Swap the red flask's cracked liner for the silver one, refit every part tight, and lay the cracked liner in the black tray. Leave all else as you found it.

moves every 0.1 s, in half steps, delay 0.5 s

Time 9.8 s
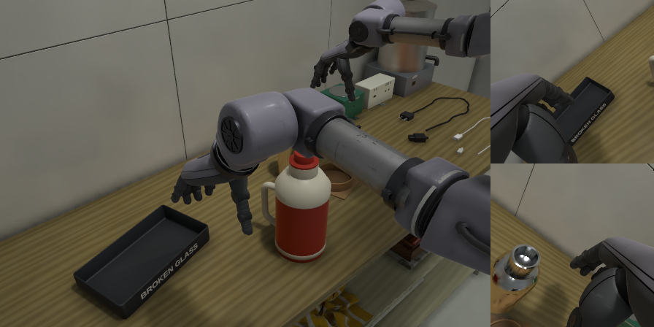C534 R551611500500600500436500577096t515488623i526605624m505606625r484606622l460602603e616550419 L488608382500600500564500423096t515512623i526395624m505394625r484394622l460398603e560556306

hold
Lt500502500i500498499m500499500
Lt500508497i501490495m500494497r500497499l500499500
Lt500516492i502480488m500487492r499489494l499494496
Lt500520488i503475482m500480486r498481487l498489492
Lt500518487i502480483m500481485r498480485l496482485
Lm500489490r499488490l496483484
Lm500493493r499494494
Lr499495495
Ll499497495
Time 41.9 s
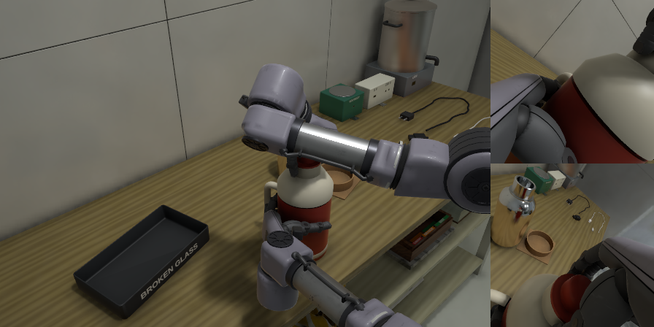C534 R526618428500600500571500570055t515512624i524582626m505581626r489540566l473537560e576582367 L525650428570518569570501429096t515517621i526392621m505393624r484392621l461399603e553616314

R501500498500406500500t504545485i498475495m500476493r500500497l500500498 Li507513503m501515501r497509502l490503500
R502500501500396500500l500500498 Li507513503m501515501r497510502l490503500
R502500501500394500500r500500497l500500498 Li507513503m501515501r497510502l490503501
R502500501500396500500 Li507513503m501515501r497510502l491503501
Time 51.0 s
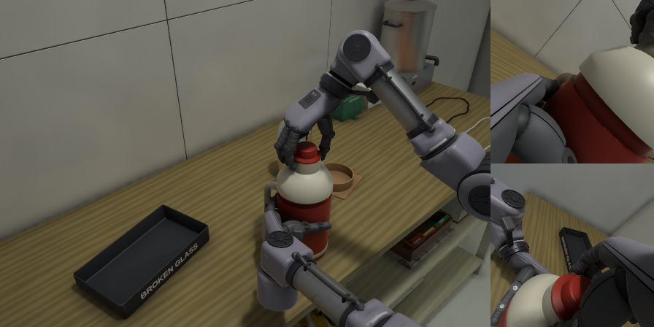C534 R526615428500600500405499469051t514514624i523580625m505580625r488543556l472540551e595604386 L525650428570518569570501429096t515517621i526392621m505393624r484392621l460399603e553616314

R569472527499502510500 Li509513503m501515501r495509502l491503501
R601494540498488514500 Li509513503m501515501r495509502l491503501
R608502544498480514500 Li509513503m501515501r495509502l491503501
R603516539497480512500 Li509513503m501515501r495509503l491503501
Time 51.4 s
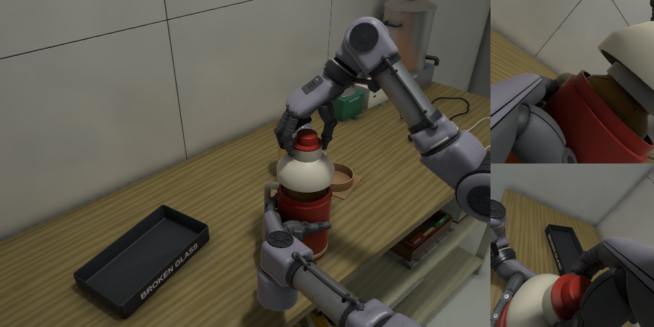C534 R526607429499600500401499485051t514514624i523580625m505580625r488543556l472540551e594603385 L525650428570517569570501429096t515517621i526392621m505393624r484392621l460399602e553616314

R588534535498482508500 Li509513503m501515501r495509503l491503500
R566562524500488500500 Li509513503m501515501r495510503l491503500
R545586517502494494500 Li509513503m501515501r495508502l491503500
R530606510501498490500 Li509513503m501515501r494507502l491503501
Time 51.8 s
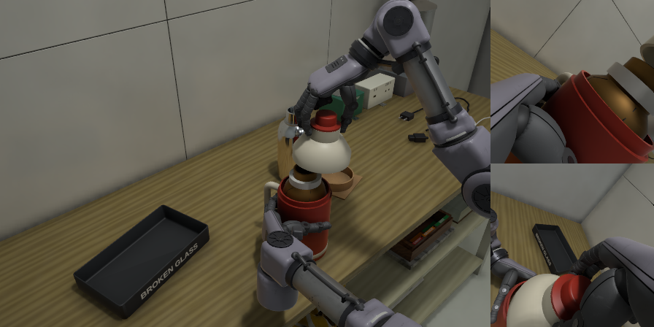C534 R540600434492600499401492490051t514514624i523580625m505580625r488543556l472540551e608608395 L525650428570518569570501429096t515517621i526392621m505393624r484392621l460399603e553616314

R525612509501500488500 Li509513503m501515501r494507502l491503501
R523614508501500488500 Li509513503m501515501r494507502l491503501
R519612507503500488500 Li509513503m501515501r494507502l491503501
R513604506502500492500 Li509513503m501515501r494507502l491503501
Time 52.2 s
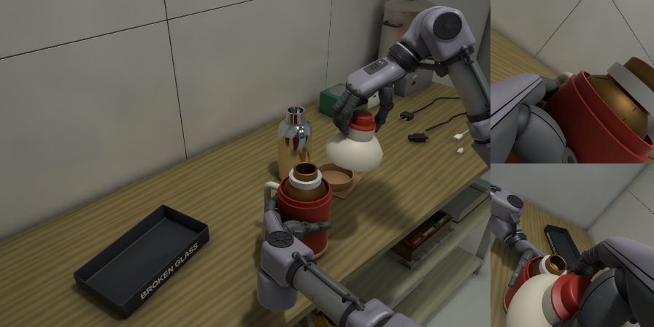C534 R555606440488599498403488480051t514514624i523580625m505580625r488543556l472540551e623613402 L525650428570518569570501429096t515517621i526392621m505393624r484392621l461399602e553616314

R508600502 Li509513503m501515501r494507502l491503501
R504588501501500498500 Li509513503m501515501r494507501l491503500
R502576501 Li509513503m501515501r494507501l491503500
R500552500 Li509513503m501515501r494508502l491503500
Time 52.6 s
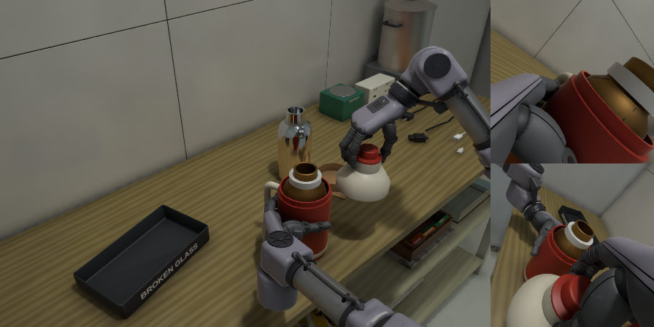C534 R562632442497600499402497479051t514514624i523580625m505580625r488543556l472540551e632624396 L525650428570518569570501429096t515517621i526392621m505393624r484392621l460399603e553616314

R500534500t507546484 Li509513504m501515502r495510503l491503501
R500518500 Li509513503m501515501r495510503l491503501
Li509513503m501515501r495510502l491503501
Li509513503m501516501r494507502l491503501
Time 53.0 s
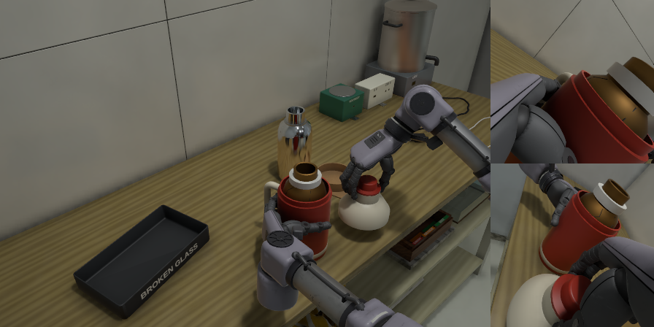C534 R563652443500600499402500479051t514514624i523580625m505580625r488543556l472540551e634629391 L525650428570518569570501429096t515517621i526392621m505393624r484392621l460399602e553616314

Li509513503m501515502r494508502l491503501
Rt504544486i498477495m500477493 Lt501473506i507512503m501515502r496508502l493503501
Rt502522496i499489498m500489497 Lt500488504i503505502m501507501r498504501l496501500
R500500500500498500500t501500500i500500501m500499500 Lt500501500i500500501m500500499r500501500
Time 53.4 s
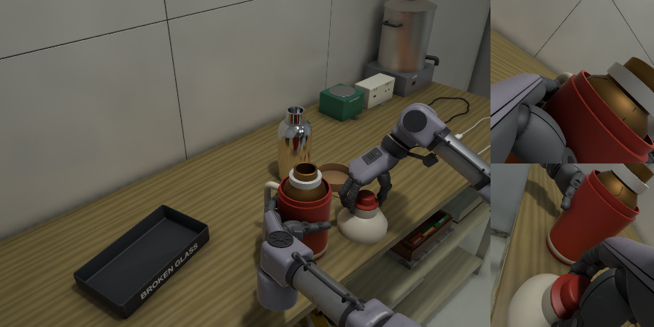C534 R563658443500600500402500479051t516514624i523580625m505580625r488543556l472540551e634630390 L525650428570518569570501429096t515517621i526392621m505393625r484392621l460399602e553616314

Rt500499500i500501500m500501500 Li500500499r500499500l500499499
R500500500500498500500 Lt500498500i500500499m500500499r500499500
Rt500501500i500501500m500501500 Lt500498500i500500499m500499500r500499499l500499499
Rt500500499i500501500m500501500 Li500499499m500499499r500499499l500498499
R500490500t500496500i500505500m500505500r500499501l500500501 Lt500505496i501494496m500494496r499495496l499494497
R500474500500502500500t499492500i501507500m500508500r500498505l500499504 Lt500510495i502486491m500489493r499489493l498490493
R498448499t499491500i501510500m500510500r500497506l501498505 Lt500511494i502483489m500487492r499491494l498490492
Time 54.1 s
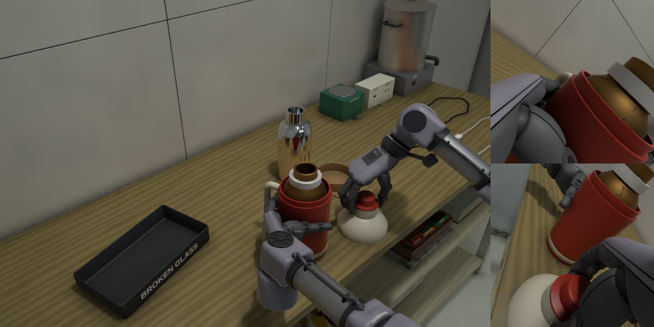C534 R563658443500600500402500478056t517511624i524581626m505581625r488543556l472540551e634630390 L525650428570517569570501429096t515521619i526390620m505391624r484391621l460398602e553616314

R498422499500504500500t499492500i501510500m500510500r500498506l501498506 Lt500508494i501487491m500490493r499490492l498491493
R492402498500508500500r500499505 L495500496t500504496i501494496
R483396493500516500500m500503500r500500504l500500503 L489500489t500501497
R474398491500522500500i500499500m500499500 L479500480t500500498r500499499l500498498
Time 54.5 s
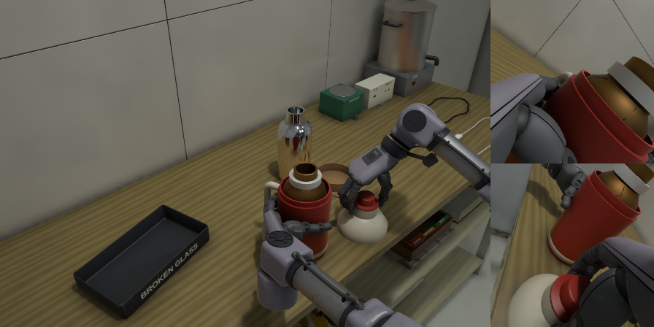C534 R563658443500600500402500478059t517510624i524584626m505584625r488543556l472540551e634630390 L526650428570517569570500429096t515520619i527388618m505389622r483389619l460395600e553616314

R470400488500526500500i500498500l500500501 L471498471
R466406487500528500500 L465494468497498503500t500501500i500501501
R463412486500530500500 L463490463495496505500i500502502
R451430480498530499500t500501500 L461486460492494508500i500502502
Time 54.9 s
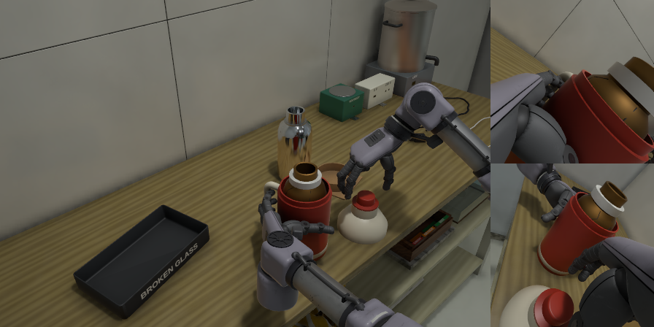C534 R563643443500600500402500481082t515499624i525596626m505596626r489540563l473538558e633627393 L525650427570517569570500429096t515531612i529371607m505375613r482376610l457383591e553616314

R440448475500532500500 L458484457491494510500i500502502
R427472472501532498500 L463484463492496508500i500503502
R415486468500536500500 L471488469494496507500i500503502
R414498466500536500500 L484494483
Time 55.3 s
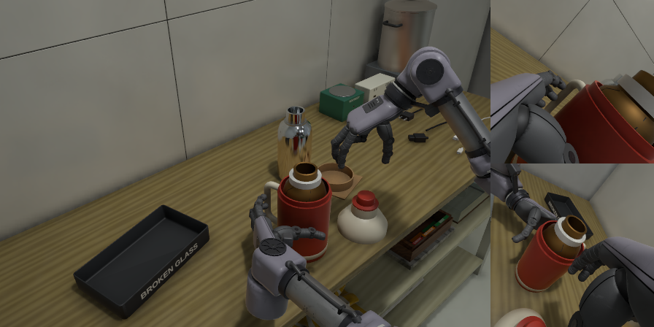C534 R557623440500600500400500499081t515499624i525594626m505595626r489540566l473538559e623622393 L520649422570519569570500429096t515531611i529371607m505374613r482375609l456381589e553619310

R418502467502534501500 L494498492498500501500
R435502474502526499500
R455500483502518499500 L499498502500500500500
R475502491
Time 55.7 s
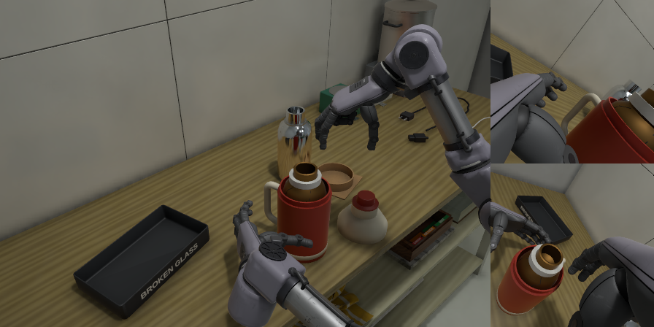C534 R543611435500600500403500524080t515500624i525594626m505595626r489540566l473538560e602615383 L511646413565528570573500432096t515532611i528375610m505374613r482375609l456381589e555626305

hold
R498500499
hold
hold
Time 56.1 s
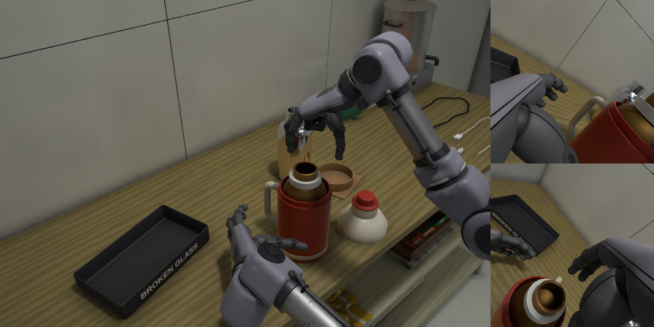C534 R529611429500600500410500543080t515500624i525594626m505595626r489540566l473538560e592612373 L509646411565530570574500432096t515532611i528376611m505374613r482375609l456381589e555626305

hold
hold
R499502502500502500500
hold
hold
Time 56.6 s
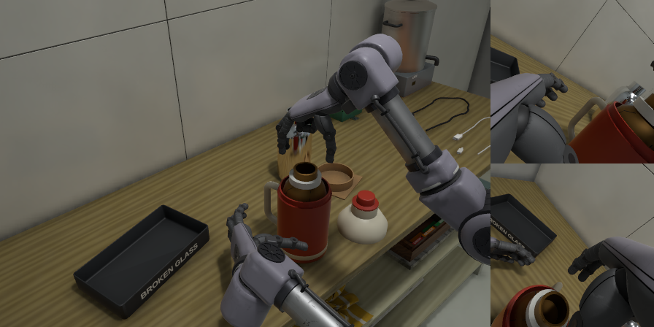C534 R526611428500600501411500547080t515500624i525594626m505595626r489540566l473538560e590611371 L509646412565529570574500432096t515532611i528376611m505374613r482375609l456381589e555626305

R500502500t500501500i500501500
R500512500t500504500i500498500m500497500
R502526501t500506500i500497500m500495500
R502536501
R499538502i500497500m500495500
R499536502i500497500
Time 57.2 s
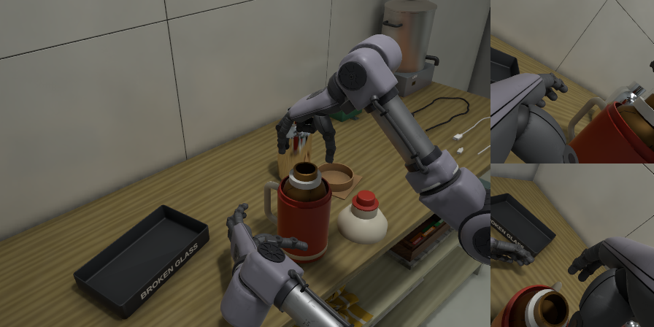C534 R526611429500600501412500547080t515500624i525594626m505595626r489540566l473538560e590611371 L509646412565529570574500432096t515532611i528376611m505374613r482375609l456381589e555626305

R500528500i500497500
R500516500t500502500i500501500
Rt500507500i500499500m500497499l500500499
R500500500t499500500i500500499m500500499l500499500
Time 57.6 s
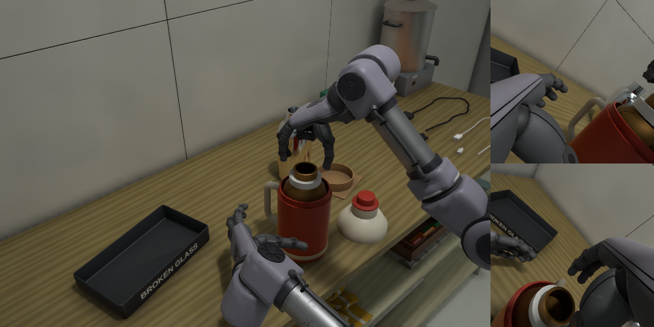C534 R526618429500600500412500547070t515505624i525591626m505589626r489540566l473538560e592614369 L509646412565529570574500432096t515532611i528376611m505374613r482375609l456381589e555626305

Rt499500500i500501500l500500501 L500500500
Rt500501500i500500499m500498500l500500501 Lt500498502m500502501r500501501l500501501
Rt500506500i500496500m500494501 Lt500494505i500503503m500505504r500504504l501504504
Rt500509500i499492500m500491501 Lt500494505i499507506m500509507r501508506l502507506
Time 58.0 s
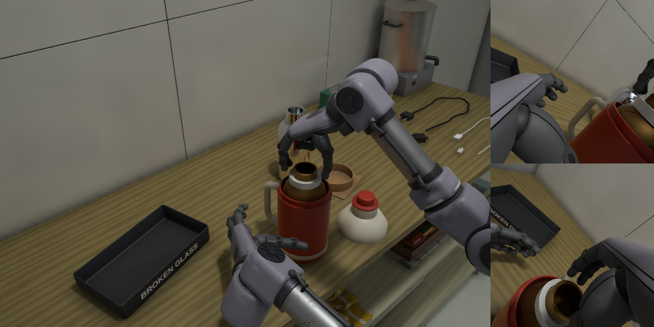C534 R526621429500600501412500547067t516507624i524590626m505587626r489540566l473538559e593616369 L509646412565529570574500432096t515532611i528376611m505374613r482375609l456381589e555626305

Rt500511500i499490500m500490500 Li499510508m500505504r501505504l502508507
Rt500510500i499489500m500489500 Lt500498501i499505503m500505503r501505504l501503503
Rt500497500i499490500m500495500 Li500504503m500504503r500504503l501503503
Rt500499500i500496501m500499500 Lt500499500i500502501m500503502
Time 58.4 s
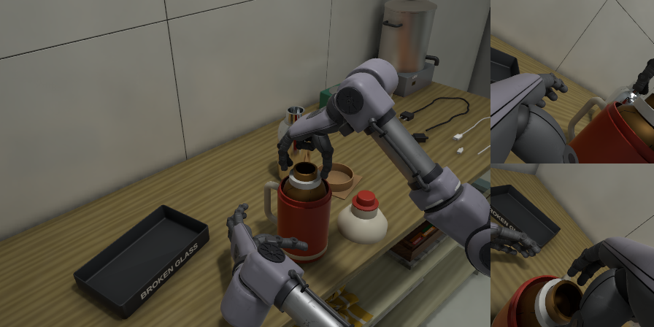C534 R526621429500600501412500547063t515509624i524589625m505585625r489540566l473537560e593616369 L509646412565529570574500432096t515531613i528376611m505376613r482376609l457382590e555626305

Rt501513498i500498500m500495498r500500499l500500498 Lt500497501
Rt502528494i500494498m500490496r500500497l500500497 Li500503501m500501500
Rt503534490i499488497m500486495 Lt500490504i500506502m500504501
Rt503530491i499486497m500484495r500500497l500500497 Lt500499500i500499500m500500501
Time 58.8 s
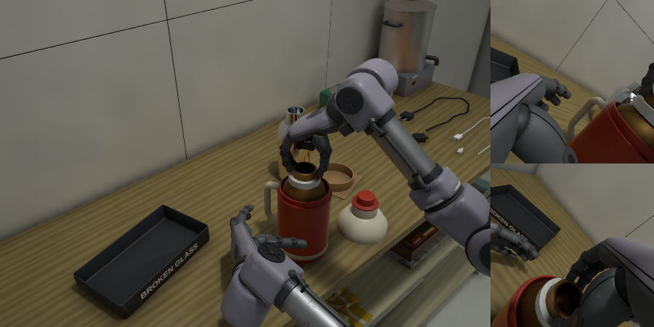C534 R526621429500600501412500547044t515518625i523578625m505575626r489540566l473537560e593616368 L509646412565529570574500432096t515525618i527385618m505383619r483383615l458389597e555626305

Rt503531491i499484497m500482494r500500497 Lt500498501i501500500m500501500
R500498500l500500498 L500498500t500503499i500497499m500498500
R500486500r500500497l500500498 L498488501501502498500t500501499m500499499
R500472500 L496472501502504499500
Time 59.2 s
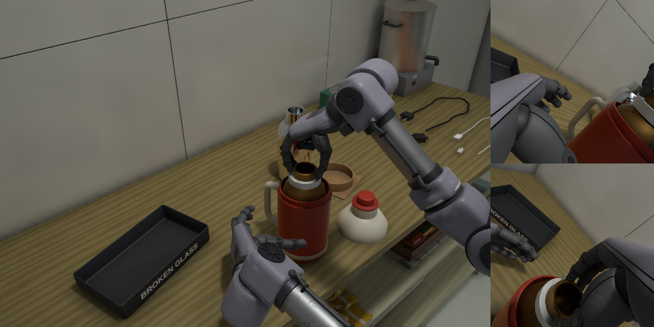C534 R526622429500600501412500547041t515520624i523577625m505575625r489540563l473537557e593616368 L509646412565529570574500432096t515520619i527389621m505387621r483385617l459391598e555626305

R498452501r500501497l500501498 L491450502503508497500
R498438501 L489434503503510497500
R498422501 L489426503504510495500
R499410502r500501499l500501498 L489426503505512495500
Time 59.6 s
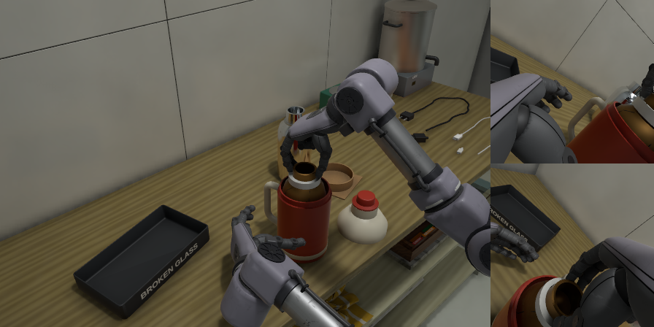C534 R526621429500600500412500547041t515520624i523577625m505574625r489540560l473537555e593616369 L510645412565529570573500432096t515520619i527387620m505386621r483385617l459391598e555626305

R500400500 L489426501505512495500
R500398500 L487424503505512495500
R500398500 L489424503505510495500
R499404502 L491428504504510495500
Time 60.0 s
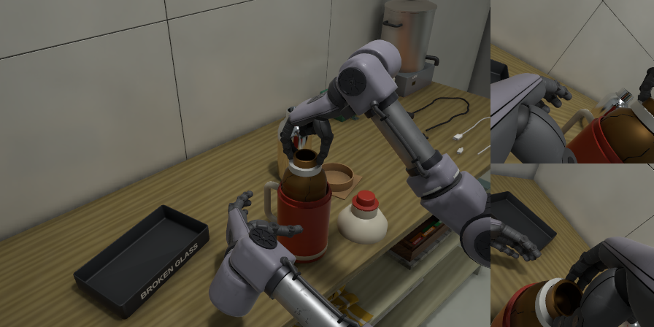C534 R526612429500600501412500547041t515520624i523577625m505574625r488541557l473538553e591612370 L508635412569526567570500428096t515520618i527387620m505386621r483385617l459391598e552624306

R495412496500498500500 L495436503504510495500
R488424490 L501444504503508497500
R473454476499494502500 L511458507502506499500
R462480465499492502500 L520468510
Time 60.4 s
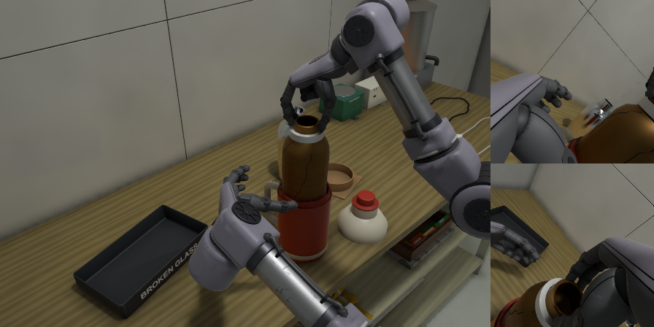C534 R526589429500600501412500547041t515520624i523576625m505574625r488542556l472539551e585597376 L506617412576521562563500423096t515520618i527387620m505386621r483385617l459391598e544617308

R455498459500490500500 L524480511
R455500459500490500500 L528482512
R460498466500492500500 L525484513
R470498475500494500500 L522486512
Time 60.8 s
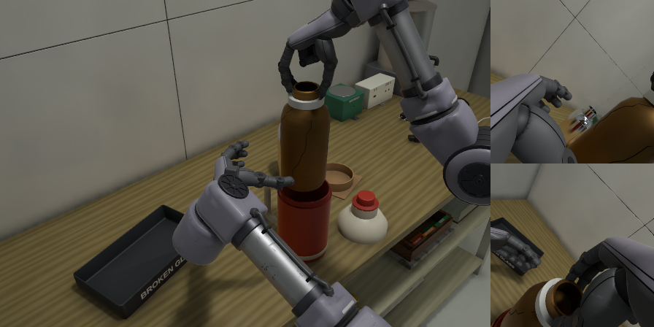C534 R523574427500600501411500545041t515520624i523576625m505574625r488542556l472539551e581585377 L506605413580518558559500419096t515520618i527387620m505386621r483385617l459391598e541612310

R483498485
R493498494 L504498501
hold
L500500500
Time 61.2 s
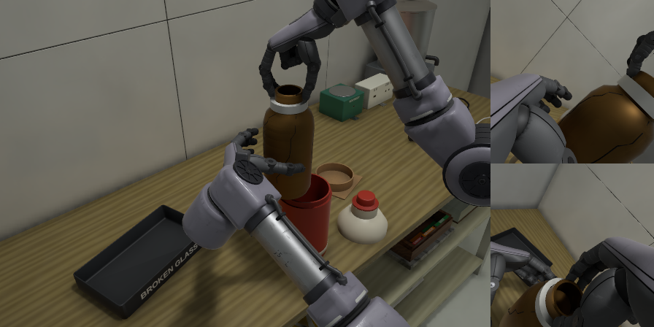C534 R515575418500600500408500539041t515520624i523576625m505574625r488542556l472539551e578583372 L511602415580518557558500419096t515520618i527387620m505386621r483385617l459391598e545612312

hold
hold
L499500502
hold
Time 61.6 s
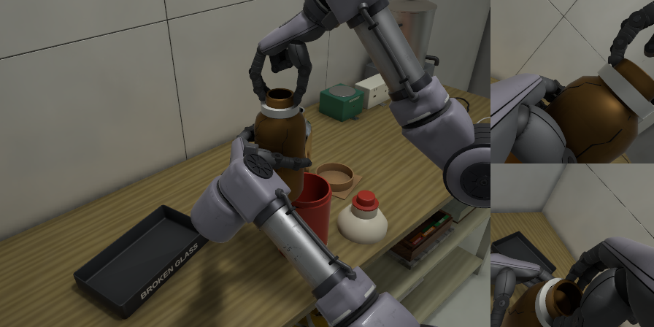C534 R512574416500600500408500538041t515520624i523576625m505574625r488542556l472539551e577582370 L513601416580518557558500419096t515520618i527387620m505386621r483385617l459391598e546612313

L499498502
hold
hold
hold
Lt500498502i500503502m500503502r500504502l501503502
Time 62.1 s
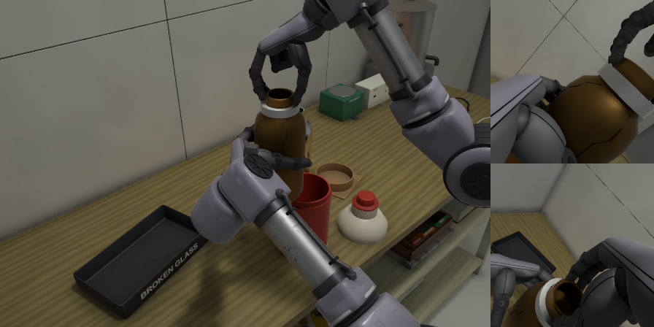C534 R512574417500600500408500538041t515520624i523576625m505574625r488542556l472539551e577582370 L513601416580518557558500419096t515520618i527387620m505386621r483385617l459391598e546612313

Lt500494504i499507504m500506504r501507504l501506504
Lt500491505i499509505m500509505r501510504l502508505
Lt500489504i499510504m500510503r501510503l502508505
Lt500498501i499508502m500511501r501510501l502508504
Li500498499m500511500r501510500l501506503
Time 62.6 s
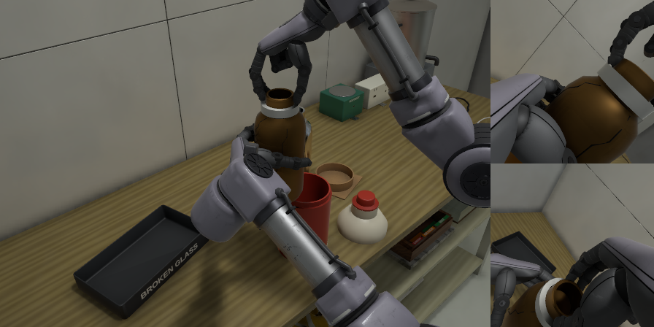C534 R512574417500600500408500538041t515520624i523576625m505574625r488542556l472539551e577582370 L513601416580518557558500419096t515520618i527387620m505386621r483386617l459391599e546612313

Li500502501m500499500r500505500
Lt500484503i499509502m500499500
Lt501466505i499520504m500505501r500503501
Rm500483495r500501499l500501500 Lt501455501i498525503m500511500r500506501
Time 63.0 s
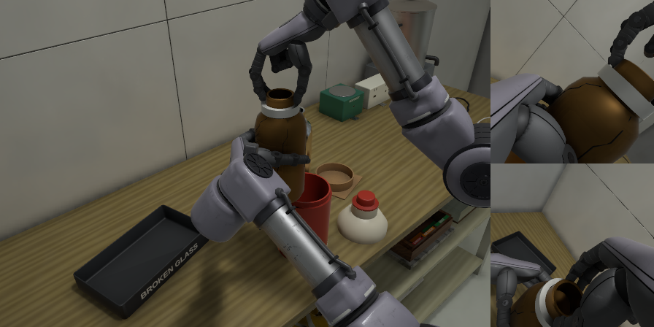C534 R513575417500600500408500538041t515520624i523576625m505574625r488542556l472539551e577582370 L513601416580518557558500419096t515511623i526396625m505397625r484397622l461400605e546612313

Lt502460501i498523503r500508501
Lt502458500i498528500m500513499l500501500
hold
Li498525500l499500500
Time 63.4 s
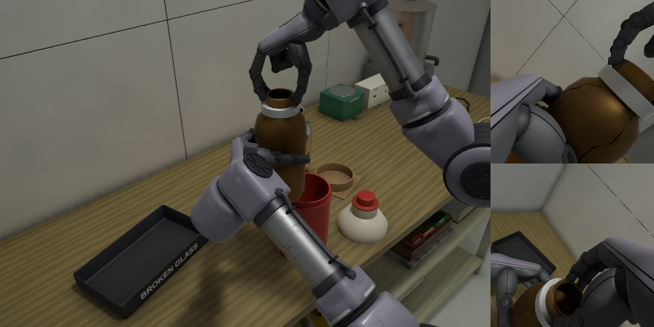C534 R513575417500600500408500538041t515520624i523576625m505574625r488542556l472539551e577582370 L513601416580517557558500419094t515508624i526399625m505401626r485403622l462405607e546612313

Li499522501r500508501l501505502
R500500500t502516497i499492499m500491498
R500500500500498500500t500499500i500499500m500499500 Li499523501m500513499r500509501l500502501
Ri500501500m500501500
R499498502500498500500
